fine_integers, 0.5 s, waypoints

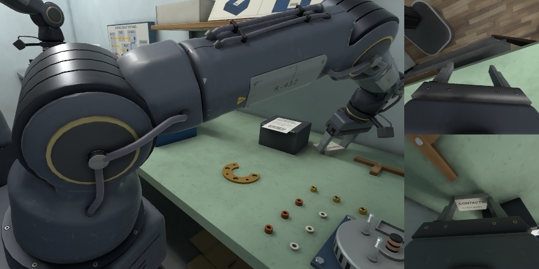R 662 -450 20, 29 29 -91, -71 71 0, 75. L 386 360 153, 0 0 -100, 71 71 0, 85. Base. Camera -80 -401 315, 82 43 -38, 47 -88 0
66168,-44956,2033,-10476,25384,2238,7480,38591,35953,15283,-12022,-29020,-59,8465,0,0,0

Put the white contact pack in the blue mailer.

60285,-42197,6048,-10477,25388,2249,7115,38569,35952,15291,-12024,-29024,-56,8465,5,-6,3
